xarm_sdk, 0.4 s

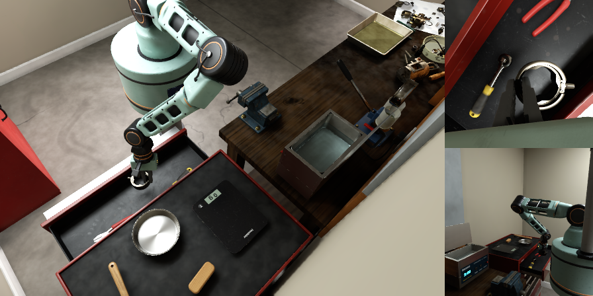R 350 -331 79, 28 -23 -93, -64 -77 0, 10. Camera 874 -481 1085, -38 39 -84, 68 74 3
arm.set_servo_cartesian([349.8, -331.1, 78.9, -179.8, -20.9, -39.9])
arm.set_gripper_position(106)

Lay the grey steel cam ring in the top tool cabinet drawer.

arm.set_servo_cartesian([343.1, -336.7, 16.4, -180.5, -19.8, -39.8])
arm.set_gripper_position(0)
